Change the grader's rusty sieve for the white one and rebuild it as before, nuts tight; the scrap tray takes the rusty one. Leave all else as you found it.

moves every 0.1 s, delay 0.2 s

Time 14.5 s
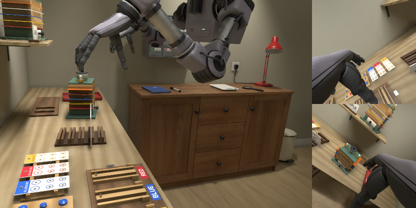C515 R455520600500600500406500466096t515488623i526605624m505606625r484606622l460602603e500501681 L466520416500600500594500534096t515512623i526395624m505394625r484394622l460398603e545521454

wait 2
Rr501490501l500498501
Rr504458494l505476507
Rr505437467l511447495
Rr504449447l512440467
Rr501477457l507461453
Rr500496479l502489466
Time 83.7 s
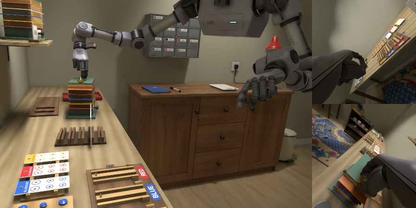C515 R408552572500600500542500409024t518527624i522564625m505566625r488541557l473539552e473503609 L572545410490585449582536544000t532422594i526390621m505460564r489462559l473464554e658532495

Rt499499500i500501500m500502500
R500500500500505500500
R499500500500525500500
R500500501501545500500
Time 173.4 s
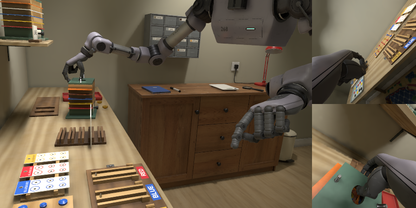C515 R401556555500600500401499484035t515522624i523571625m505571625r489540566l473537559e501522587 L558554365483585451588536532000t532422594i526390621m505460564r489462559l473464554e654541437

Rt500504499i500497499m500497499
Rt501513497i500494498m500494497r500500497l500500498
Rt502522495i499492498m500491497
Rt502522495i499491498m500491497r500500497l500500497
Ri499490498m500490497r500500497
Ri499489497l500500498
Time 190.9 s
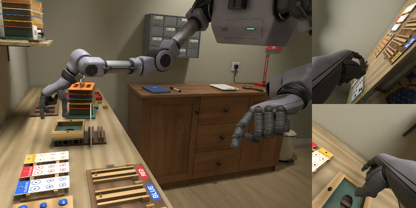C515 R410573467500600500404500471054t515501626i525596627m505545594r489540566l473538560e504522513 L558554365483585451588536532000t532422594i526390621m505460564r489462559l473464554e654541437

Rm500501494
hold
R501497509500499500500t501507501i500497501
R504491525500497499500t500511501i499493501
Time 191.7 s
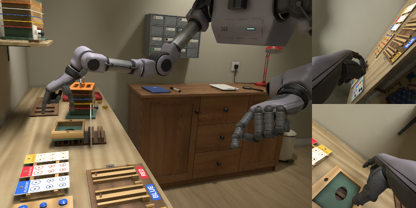C515 R413568482501600500407501464053t515501624i525594626m505544574r489540566l473538560e507531525 L558554365483586451588536532000t532422594i526390621m505460564r489462559l473464554e654541437

R507483549500493498500t501522499i499482500m500500498r500500498l500500498
R505485550500492498500t500501500i500499500m500499500r500500501l500499500
R502487550500492498500t500504500i500495500r500499500
R500487551500492498500t500490500i501507499m500500501r500500501l500500501
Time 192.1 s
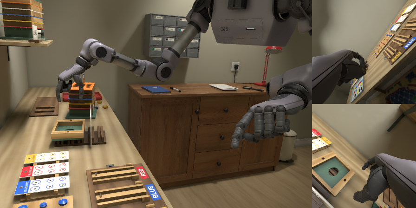C515 R417561503503600501411503454032t516516624i524581626m505544573r489540565l473538559e507536545 L558554365483586451588536532000t532422594i526390621m505460564r489462559l473464554e654541437

R497488550500492498500
R495489550500492498500t500495500
R492490550500492498500i500501500
R489491551500491498500
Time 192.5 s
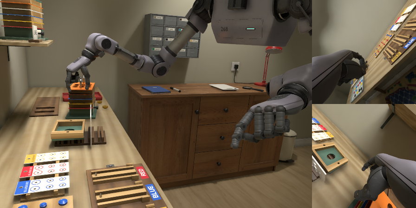C515 R417557522505600502417505445044t516507624i524587626m505544574r489540566l473537560e503531572 L558554365483586451588536532000t532422594i526390621m505460564r489462559l473464554e654541437

R487493551500491498500
R486494549500492498500
R487499544500492498500
R490506535500494499500
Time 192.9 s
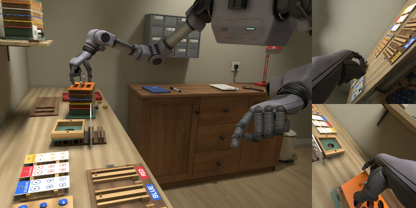C515 R413553544507600503425508434045t515505625i524587626m505544574r489540566l473538560e499517593 L558554365483586451588536532000t532422594i526390621m505460564r489462559l473464554e654541437

R494508522500497499500
R498505509
hold
hold
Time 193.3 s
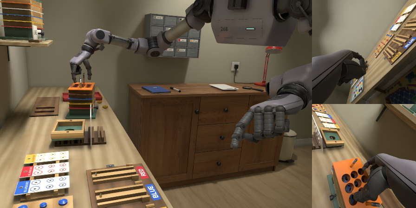C515 R409555557509600504430509429045t515505625i524587626m505544574r489540566l473538560e498512597 L558554365483585451588536532000t532422594i526390621m505460564r489462559l473464554e654541437

hold
R500509500500499501500
R500518499i500498500
R500518499t500503500i500495500
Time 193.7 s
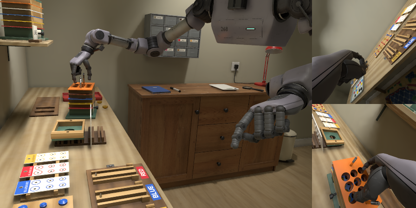C515 R409556557509600504431509429045t515505625i524587626m505544574r489540566l473538560e498512596 L558554365483585451588536532000t532422594i526390621m505460564r489462559l473464554e654541437

R500513500
R500511501t500503500
R500511500t500503500
R500507500i500499500
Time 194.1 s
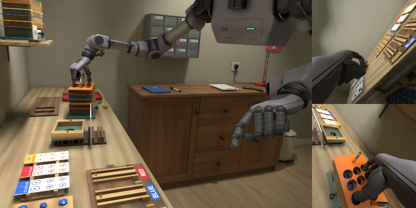C515 R409563557508600504431508428041t515508625i524583626m505544574r489540566l473538560e499515594 L558554365483585451588536532000t532422594i526390621m505460564r489462559l473464554e654541437

Rt500499500i500498500
R500500500t500505500i500492500m500500499r500500499l500500499
Rt500501500i500498500m500499500r500499500l500500499
Rt500504500i500497500m500499500r500500501l500500501
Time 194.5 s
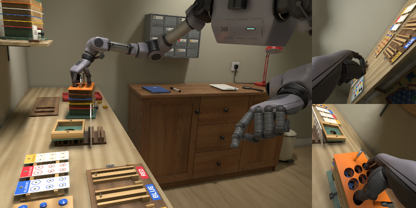C515 R409565557508600504431508428037t515510625i523580626m505544574r489540566l473538560e499516593 L558554365483585451588536532000t532422594i526390621m505460564r489462559l473464554e654541437

Rt500498500i500496500m500500501r500500501l500500501
hold
Ri500495500
Ri500495500
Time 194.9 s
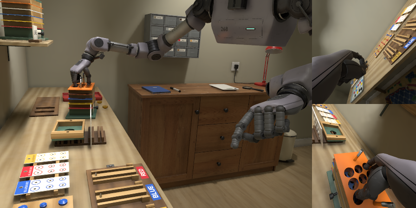C515 R409565557508600504431508428034t515510625i523575626m505543575r489540567l473538560e499516593 L558554365483585451588536532000t532422594i526390621m505460564r489462559l473464554e654541437

Rt500501500i500497500
Rt500506500i500495499m500500499r500500499l500500499
Rt500513499i499490498m500500497r500500497l500500497
Rt501518498i499485496
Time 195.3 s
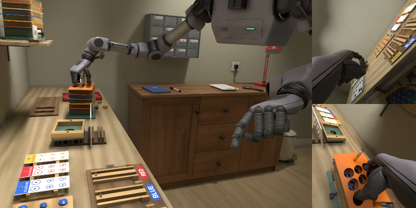C515 R409565557508600504431508428030t515512625i523570625m505544574r489540566l473538559e499516593 L558554365483585451588536532000t532422594i526390621m505460564r489462559l473464554e654541437

Ri499486496m500500497r500500497l500500497
Rt503518497i499484495m500500497r500500497l500500498
Rt502512499i499490498m500500497r500500497l500500498
Rt502507500i499495500m500500497r500500497l500500498
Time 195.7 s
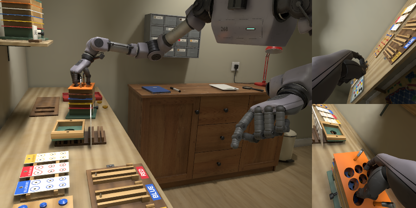C515 R409565557508600504431509428024t514516624i522566624m505544570r489540562l473538556e499516593 L558554365483585451588536532000t532422594i526390621m505460564r489462559l473464554e654541437

Rm500500497r500500497l500500498
R500498500m500500497l500501498
R500488500i499492498m500500497r500501498l500501498
R500477500
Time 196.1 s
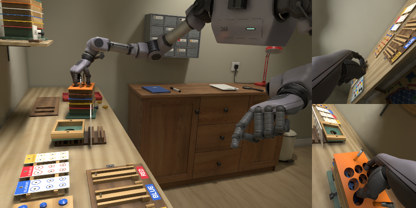C515 R409564557508600504431508428026t514515625i522568625m505544566r489540559l473538553e499516593 L558554365483585451588536532000t532422594i526390621m505460564r489462559l473464554e654541437

R499472500m500501498r500501499l500501499
R499472500t503511499i499491498m500501498r500501499l500501499
R500471500t502508499i499494499r500501499
R501471498t502510498i499492498r500501499l500501499
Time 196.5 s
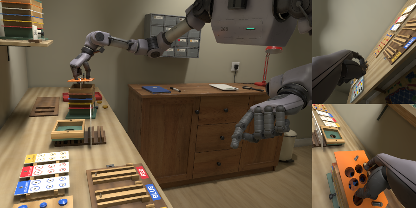C515 R409553557508600504431508428026t514515625i522567625m505545564r488542557l472539552e498511597 L558554365483585451588536532000t532422594i526390621m505460564r489462559l473464554e654541437

R502472488t502512498i499490498r500501499
R504476475500499500500t503513498i499488497
R507488461500498500500t502515498i499487496
R508500451t502517498i499485496
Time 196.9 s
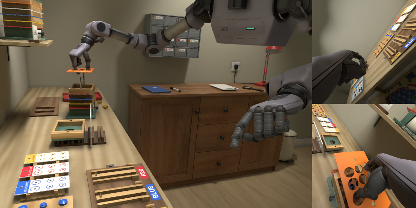C515 R410542552508600504431508428025t515516624i522567625m505545563r488543556l472540551e496509597 L558554365483585451588536532000t532422594i526390621m505460564r489462559l473464554e654541437

R509507446500499499500t502518497
R509508444500498499500
R508511446500498500500
R509515447500498500500
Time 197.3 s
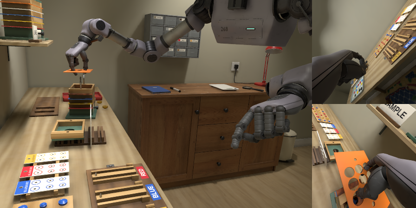C515 R413544527509600504433509426024t514516624i522566625m505545563r488543556l472540551e494521576 L558554365483585451588536532000t532422594i526390621m505460564r489462559l473464554e654541437

R509519449
R509521450500498500500
R509523453
R508526454501499501500
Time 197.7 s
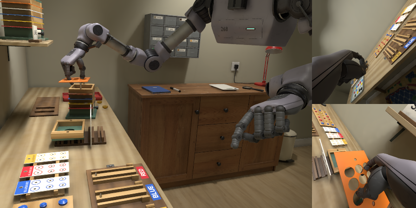C515 R416552507509600504435509425024t514516624i522566625m505545563r488543556l472540551e497528553 L558554365483585451588536532000t532422594i526390621m505460564r489462559l473464554e654541437

R508529454500498501500
R508530455
R508531456500499500500
R507531458500499500500
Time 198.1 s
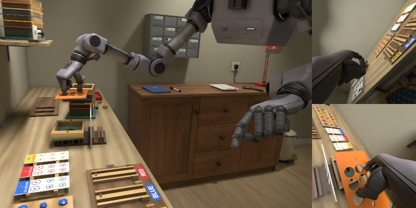C515 R420566484508600504437509423024t514516624i522566625m505545563r488543556l472540551e502530534 L558554365483585451588536532000t532422594i526390621m505460564r489462559l473464554e654541437

R505531467500499501500
R504529480
R502518491
hold
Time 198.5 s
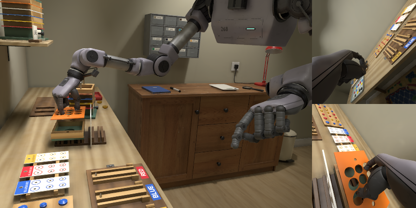C515 R422577472508600505438509422024t514516624i522566625m505545563r488543556l472540551e504528523 L558554365483585451588536532000t532422594i526390621m505460564r489462559l473464554e654541437

hold
hold
hold
hold
R499509501
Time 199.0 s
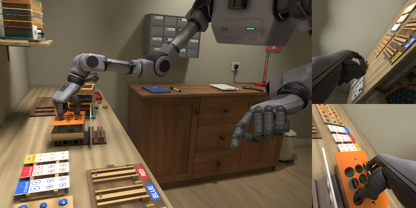C515 R422579472508600505437509422024t514516624i522566625m505545563r488543556l472540551e505528522 L558554365483585451588536532000t532422594i526390621m505460564r489462559l473464554e654541437

R498518501
R499518501
R499512500t503513498i499489497
Rt501504499i500496499
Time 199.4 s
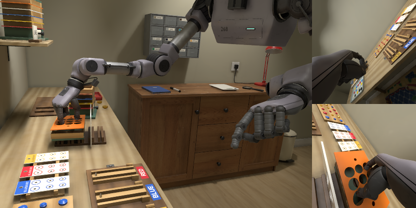C515 R421585472508600505438509422024t514516624i522566625m505545563r488543556l472540551e504527522 L558554365483585451588536532000t532422594i526390621m505460564r489462559l473464554e654541437

R500501500t500499500i500501500
hold
R500500500500500499500
Rt500501500i500501500
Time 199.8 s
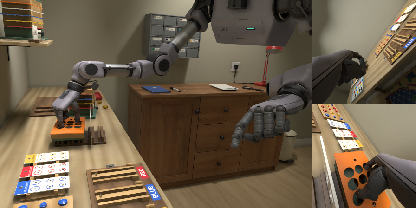C515 R421586472508600505437509422028t514514624i522568625m505545563r488543556l472540551e504527522 L558554365483585451588536532000t532422594i526390621m505460564r489462559l473464554e654541437

Rt500498500i500502500
Rt500494500i501509500m500499503r500499503l500499502
Rt501491500i502515500m500500506r500498506l501498505
Rt501494500i501514500m500500506r500497507l501498506
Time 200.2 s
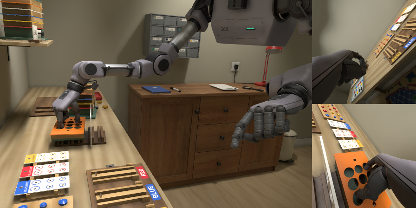C515 R421586472509600505438509422032t514512624i523572625m505544564r488542557l472540551e504527522 L558554365483585451588536532000t532422594i526390621m505460564r489462559l473464554e654541437

Rt501499500i501506500m500500506r500499505l500499505
Rt500503500m500499505r500500504l500500503
R500499500t500504500l500500502
R500490500t500503500m500500502r500500502
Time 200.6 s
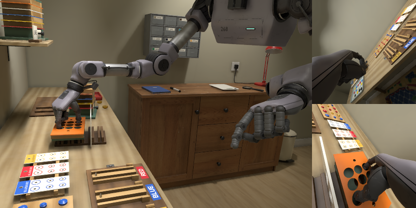C515 R421586472509600505438509422042t515507624i524584625m505544572r489540564l473538558e504527522 L558554365483585451588536532000t532422594i526390621m505460564r489462559l473464554e654541437

R500480500t500502500i500499500
R500478500m500500501
R500481500
R500489500
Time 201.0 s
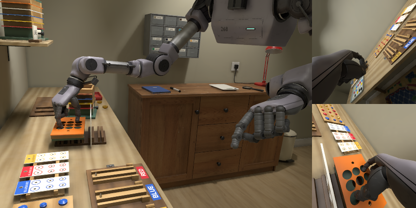C515 R421579472508600505438509422038t515510624i524583625m505544574r489540566l473538559e504528522 L558554365483585451588536532000t532422594i526390621m505460564r489462559l473464554e654541437

hold
hold
hold
Ri500501501m500500501
Rt500495501i501506502m500501512
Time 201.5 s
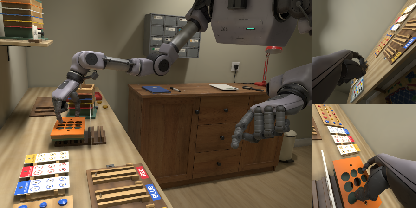C515 R421577472509600505438509422038t515510624i524583625m505543574r489540566l473538559e504527523 L558554365483585451588536532000t532422594i526390621m505460564r489462559l473464554e654541437

Rt500487501i501515501m500511532
Rt500481499i502518499m500540546
Rt500483498i502515497m500559537
Rm500547519
Rm500528502
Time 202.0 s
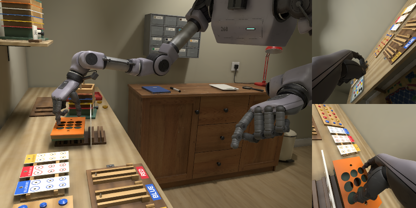C515 R421577472509600505438509422073t515495625i525600626m505566617r489540566l473538559e504527523 L558554365483585451588536532000t532422594i526390621m505460564r489462559l473464554e654541437

Rm500510499
hold
R497496509500502501500t500503501i500499500m500496500
R492489524500506501500t500506502i500496500m500492500
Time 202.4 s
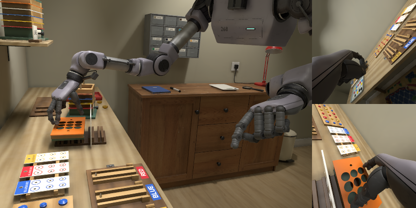C515 R421577472509600505438509422096t515488623i525601626m505605625r489540566l473538559e504527523 L558554365483585451588536532000t532422594i526390621m505460564r489462559l473464554e654541437

R488484538500509501500t500509501i499494499m500489500
R486481543499510501500t500511501i500496499m500489500
R486480545499511501500t500511500i500497498m500489500
R485479546500511501500t500510500i500496499m500489500
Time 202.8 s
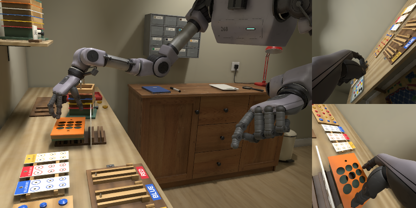C515 R418572484507600504430508429084t515496625i525594627m505596625r489540566l473538559e503531533 L558554365483585451588536532000t532422594i526390621m505460564r489462559l473464554e654541437

R485479547500511502500t500509499i499493499m500489500
R485479546500511502500t500510500i499490500m500489500
R486480545500511501500t500510500i499489500m500489500
R485479546500511501500t500510500i499489500m500489500
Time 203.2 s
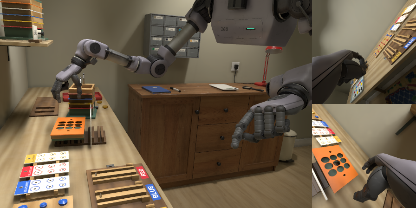C515 R411561506505600502418505443058t515510624i524585625m505580625r489540566l473538559e501532548 L558554365483586451588536532000t532422594i526390621m505460564r489462559l473464554e654541437

R485479546500511501500t500509500i499489500m500489500
R485479547500511502500t500509500i499489500m500495500
R485481547500511502500t500500499i500499500
R485484546500511501500t500506498i500497499m500495498r500500499
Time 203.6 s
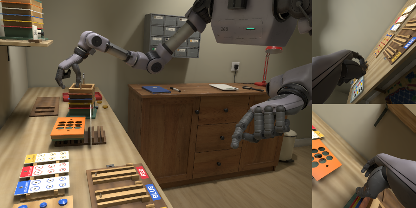C515 R406553524504600501410504456036t515520625i523573626m505569626r489540566l473538559e497528565 L558554365483586451588536532000t532422594i526390621m505460564r489462559l473464554e654541437

R485491546499511501500t500501500i500497500m500498500r500499500
R485503546500511502500t500503500r500500501
R488516538500509502500t500502501r500500501
R493526524500506501500t500502500m500499500
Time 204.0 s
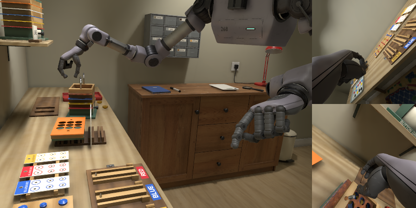C515 R400548544501600500404501471028t515524624i522568625m505565625r489540566l473538559e496521579 L558554365483585451588536532000t532422594i526390621m505460564r489462559l473464554e654541437

R497523512t500508499i500495499m500496499r500500498l500500499
R499513504500501500500t500501500i500499500m500501500r500500499l500500501
Rm500502500
Rr500500501l500500501
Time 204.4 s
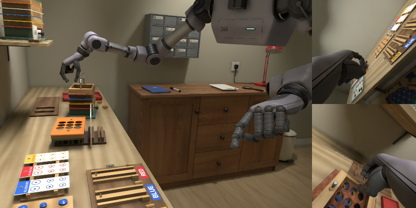C515 R397557554501600500402501478020t515529624i522565625m505564625r489540565l473538559e498522582 L558554365483585451588536532000t532422594i526390621m505460564r489462559l473464554e654541437

Ri500501500
R501504500
R501511500501501501500
R501516500
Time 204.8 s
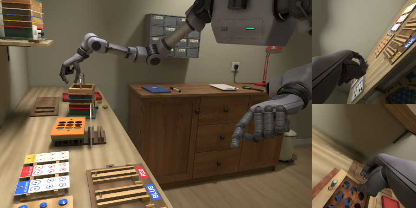C515 R397558554500600500402500479024t515527624i522566625m505567625r489540566l473538560e498522582 L558554365483585451588536532000t532422594i526390621m505460564r489462559l473464554e654541437

R501518499
R500513500
R500506500
hold
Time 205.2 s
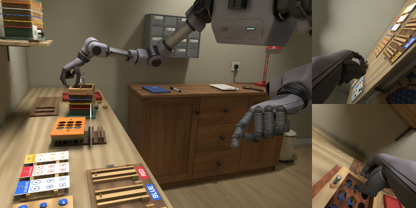C515 R397564554500600500402500480025t515527624i522566625m505567625r489540566l473538560e500525580 L558554365483585451588536532000t532422594i526390621m505460564r489462559l473464554e654541437

hold
Rt500503500i500496500m500497500
Rt500505500i500495500m500495500
Ri500495500
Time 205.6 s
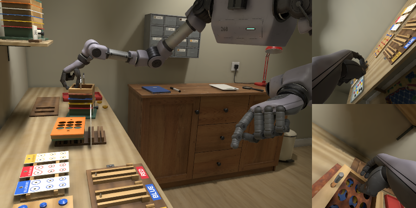C515 R397565554500600501402500480022t515528624i522564625m505565625r489540566l473538560e500525580 L558554365483585451588536532000t532422594i526390621m505460564r489462559l473464554e654541437

Rt500504500i499495500m500495500
Rt500504500i500495500m500495500
Rt500504500i499495500m500495500
Rt500504500i499494500m500495500
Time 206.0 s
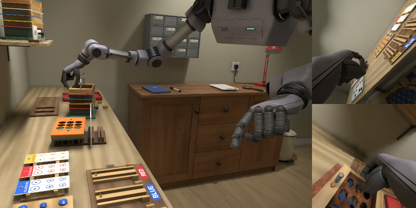C515 R397565554500600501402500480011t515533624i521559626m505560625r489540566l473538560e500525580 L558554365483585451588536532000t532422594i526390621m505460564r489462559l473464554e654541437

Rt500504500i499494500m500495500
Rt500499500i500499499m500495500
Rt500508497i499494497m500496498
Rt503527489i499486494m500489494r500500498l500500498
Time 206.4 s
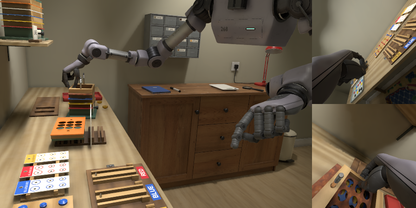C515 R397565554500600500402500480006t515534625i521555626m505555626r489540566l473538560e500525580 L558554365483585451588536532000t532422594i526390621m505460564r489462559l473464554e654541437

Rt506542477i498478490m500483488r500500497
Rt507545473i498475488m500480487l500500497
Ri498475487m500479487r500500497
Rr500500497l500500498
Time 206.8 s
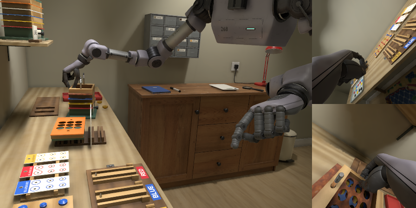C515 R397565554500600500402500480002t515537624i521554626m505553625r489540563l473538558e500525580 L558554365483585451588536532000t532422594i526390621m505460564r489462559l473464554e654541437

Rl500500498
Rm500479486r500500497l500500498
R500494500
R500483500t508543473r500501497l500501498
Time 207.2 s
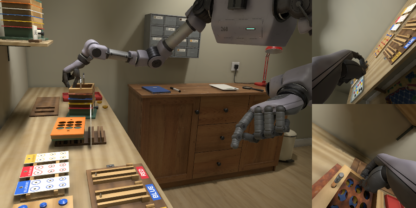C515 R397565554500600500402500480001t514537624i521554626m505554625r489540560l473538555e500525580 L558554365483585451588536532000t532422594i526390621m505460564r489462559l473464554e654541437

R500475500
R500473501
R500474500r500501499l500501498
R500474500
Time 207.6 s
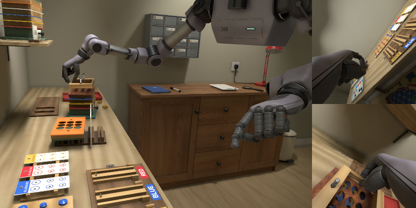C515 R397556554499600501402499480001t514537624i521554626m505554625r488541557l473539553e498522582 L558554365483585451588536532000t532422594i526390621m505460564r489462559l473464554e654541437

R500473500
R500473500i498474486r500501499l500501499
R501473494
R503474483500499500500
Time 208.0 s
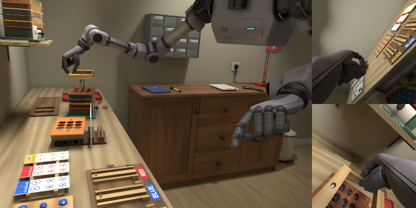C515 R398544554499600501402499480001t514537624i521554626m505554625r488542557l472540551e496518585 L558554365483585451588536532000t532422594i526390621m505460564r489462559l473464554e654541437

R505482468
R507495454500499499500
R509503446500498499500
R510506444500498500500
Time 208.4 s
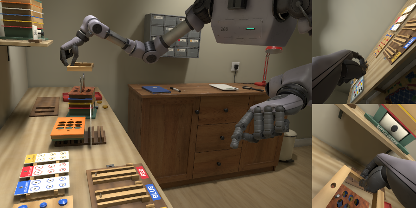C515 R400537538500600500402500478001t514537624i521554626m505554625r488543556l472540551e493521574 L558554365483585451588536532000t532422594i526390621m505460564r489462559l473464554e654541437

R509509447500499500500
R508513447500498500500
R508516446
R509519448500499500500
